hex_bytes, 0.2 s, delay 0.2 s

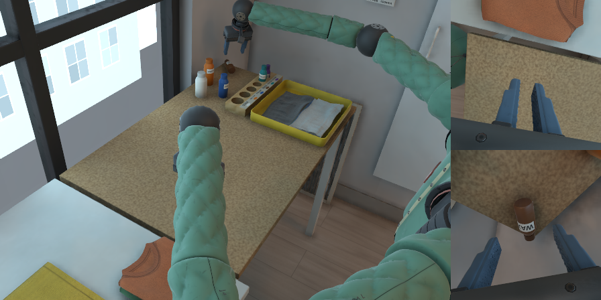R 84 767 1672, -10 95 29, -95 0 -31, 66. L -22 709 714, 0 100 0, -86 0 52, 16. Base. Camera 1661, 4 62 79, 100 -6 0

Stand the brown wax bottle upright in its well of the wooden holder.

7ED7FF89781C80585066F800800800800800800DA1800800800
